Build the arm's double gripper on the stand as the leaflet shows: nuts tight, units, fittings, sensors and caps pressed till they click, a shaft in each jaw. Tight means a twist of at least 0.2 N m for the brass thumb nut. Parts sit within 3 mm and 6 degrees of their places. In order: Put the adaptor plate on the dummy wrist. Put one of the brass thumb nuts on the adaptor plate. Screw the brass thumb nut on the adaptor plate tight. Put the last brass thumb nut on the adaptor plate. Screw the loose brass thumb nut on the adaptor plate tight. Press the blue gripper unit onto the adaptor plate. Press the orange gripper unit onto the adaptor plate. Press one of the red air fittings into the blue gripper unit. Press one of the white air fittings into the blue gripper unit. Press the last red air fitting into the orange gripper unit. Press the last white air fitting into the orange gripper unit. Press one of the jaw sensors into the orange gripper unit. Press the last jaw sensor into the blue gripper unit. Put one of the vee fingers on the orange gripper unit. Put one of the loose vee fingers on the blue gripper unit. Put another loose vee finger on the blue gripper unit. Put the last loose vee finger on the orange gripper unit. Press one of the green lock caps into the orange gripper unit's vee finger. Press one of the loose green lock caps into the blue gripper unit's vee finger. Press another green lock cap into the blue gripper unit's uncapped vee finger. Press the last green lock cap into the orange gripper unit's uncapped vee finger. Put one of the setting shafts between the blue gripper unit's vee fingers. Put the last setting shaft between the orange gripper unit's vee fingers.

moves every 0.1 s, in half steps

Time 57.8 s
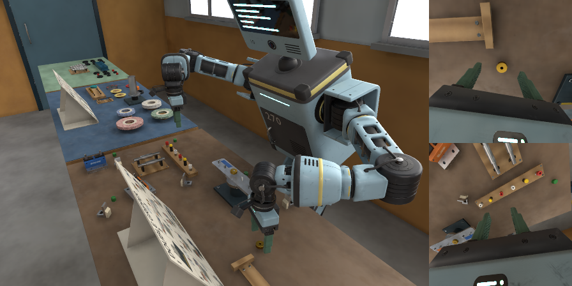C529 R452630535500600501471500596044e462582611 L528671411500600500472500596080e603609398

R422484573500482500500
R422486573500482500500e516502543
R424488572501480502500
R424486572501480502500
R429490567500482500500
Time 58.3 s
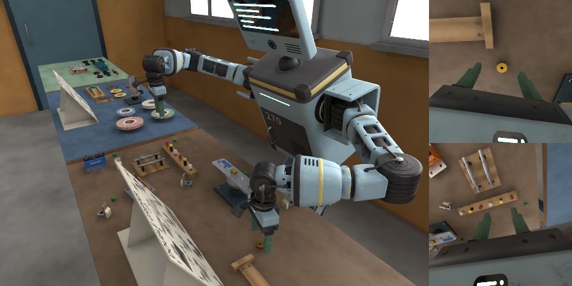C529 R431626555500600500454500589044e466584622 L528671411500600500472500596080e603609398

R437490558500484500500
R453494542502488501500
R470496527502492501500
R487498512
hold
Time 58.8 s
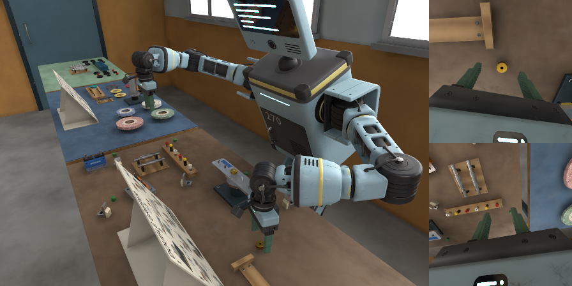C529 R420624566500600501446499584044e467585624 L528671411500600500472500596080e603609398

R500500500
hold
hold
L501516502500500500464
L500532506
L499534504
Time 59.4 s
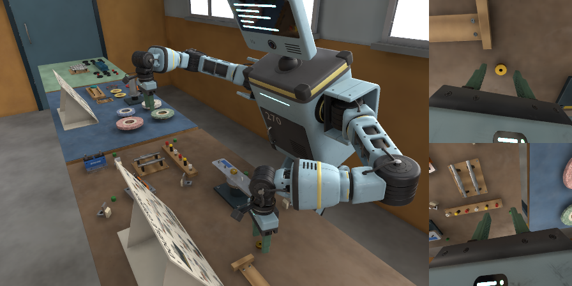C529 R420624566500600501446499584044e467585624 L528675412500600500472500596051e603610398

L500526500
L501514502
hold
L500500500
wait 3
L500500500500500500460
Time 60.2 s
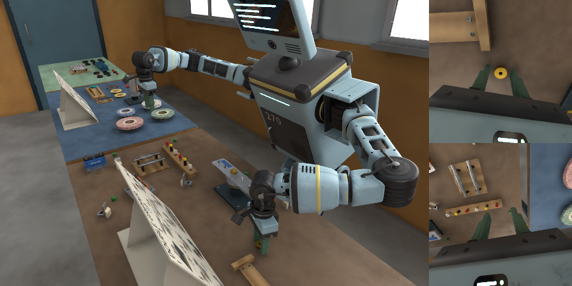C529 R420624566500600501446499584044e467585624 L528678412500600500472500596044e603611398

L500500500500500500460
L500500500500500500460
L500500500500500500470
hold
hold
L500488500500498500500
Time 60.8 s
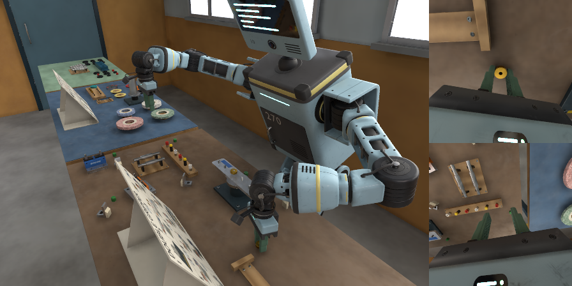C529 R420624566500600501446499584044e467585624 L528678412500600500472500596024e603611398

L498468501500494500500
L497444505500486500500e501478498
L497424513500476500500e497466497
L497416526500468500500
L494418541500466500500
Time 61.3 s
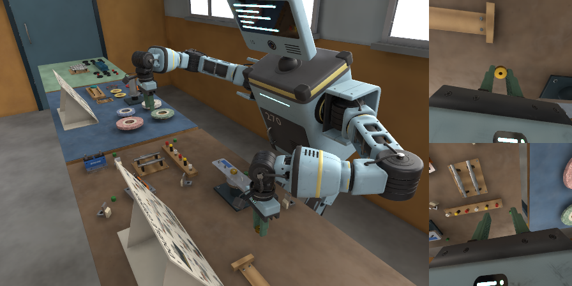C529 R420625566500600501446499584044e467586624 L527662415500600500456500590024e602605397

L492424554500466500500
L491434565500466500500
L489444573502466499500
L486454580502466499500
L486464585502464499500
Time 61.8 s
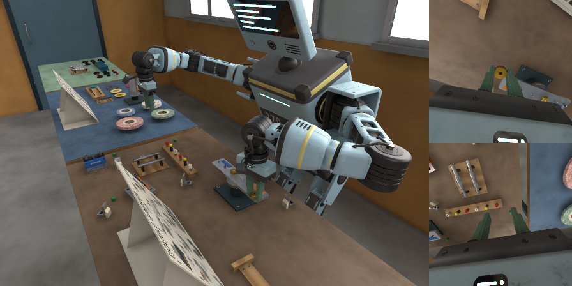C529 R420624566500600501446499584044e467585624 L524645433500600500430500571024e592600398

L487472589502464501500e443480513
L487480590501466502500e437478519
L488488592500466500500e432484523
L488502592502466499500e429492527
L487516590502466501500e433498528
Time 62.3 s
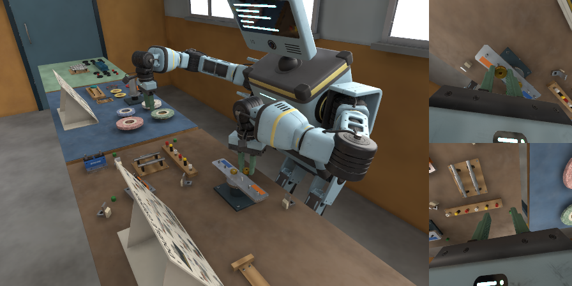C529 R420625566500600501446499584044e467585624 L520640457500600499410501544024e574595404

L490530577502468501500e441506528
L492542554502472499500
L496544530502480499500
L499536513501490502500
L501524502
